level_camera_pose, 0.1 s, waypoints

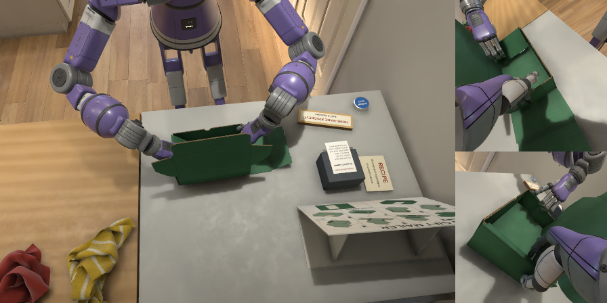R -164 982 446, 7 97 -23, 99 -4 14, 36, tips 15 23 124, 21 75 124, 4 73 125, -12 71 122. L 101 962 533, 30 95 6, 92 -30 24, 0, tips 64 -96 80, 23 -80 105, 5 -84 111, -13 -78 106. Base. Camera 1030, -1 89 46, 100 1 0
R459745361507597477599496514036t500500500i500500500m500500500r500500500 L525740383530595506592470524000t500500500i500500500m500500500r500500500 B500500500

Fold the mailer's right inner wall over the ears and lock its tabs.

R458747360503598483599499513031t500503500i500498501m500497500r500498500 L526743384532594509591467524000t499499500i502496502r498496502
